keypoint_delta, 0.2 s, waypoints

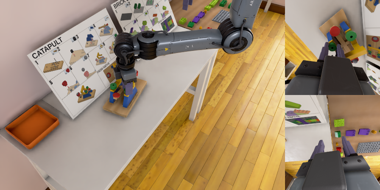R 262 645 1296, 0 100 0, 49 0 87, 60. L -56 681 661, 0 100 0, -36 0 93, 27. Base. Camera 782, 0 73 68, 100 -1 0

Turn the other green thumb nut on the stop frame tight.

R500500500 L499501500522500497477500504 B500500500
